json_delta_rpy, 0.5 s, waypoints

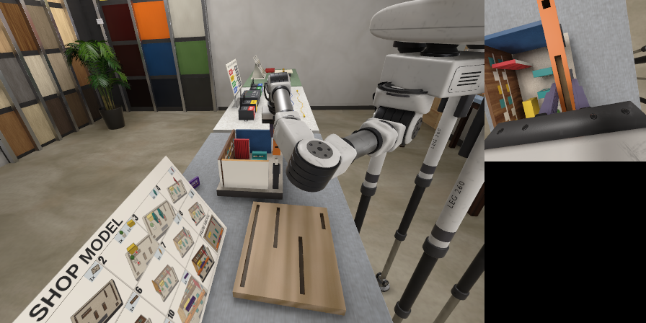R 500 -271 194, -12 -35 -93, -95 32 0, 26. Base. Camera 778 530 549, -14 -86 -49, -98 19 -5

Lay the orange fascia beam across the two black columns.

{"arm": {"position": {"x": -0.9, "y": 2.3, "z": -14.2}, "rotation": {"roll": 0.4, "pitch": 0.1, "yaw": -0.9}, "grip": 0.18}, "base": {"forward": -0.2, "left": -0.2, "turn_left": 0.0}}
